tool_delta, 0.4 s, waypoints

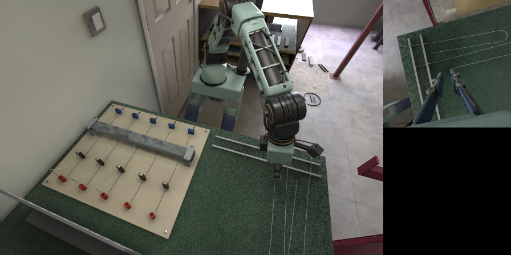R 266 576 271, 24 97 -8, -32 0 -95, 22. Base. Camera 644, -2 78 62, 100 2 0

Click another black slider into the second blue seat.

R512493528500501500500 B500500500
